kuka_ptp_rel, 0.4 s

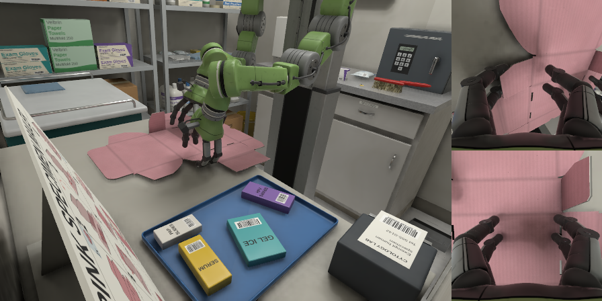R joints -27 -13 28 93 137 100 -94, 503 -40 910, 46 0 -89, 0 -100 0, 89, tips 18 -53 147, 18 53 147, -18 53 146, -18 -53 147. L joints 5 13 33 51 163 122 -135, 573 138 914, 0 -42 -91, -1 -91 42, 59, tips 18 38 147, 18 -38 146, -18 -38 146, -18 38 146. Torso joints 807. Base. Camera 968 709 1279, -59 -67 -46, -77 64 5

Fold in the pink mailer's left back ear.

R: PTP_REL {A1 -0.02, A2 0.40, A3 -1.44, A4 -1.18, A5 1.17, A6 -2.75, A7 1.69}
R: GRIP(90.0)
L: PTP_REL {A1 -1.16, A2 -0.51, A3 2.02, A4 0.94, A5 -1.55, A6 2.87, A7 0.44}
L: GRIP(59.6)
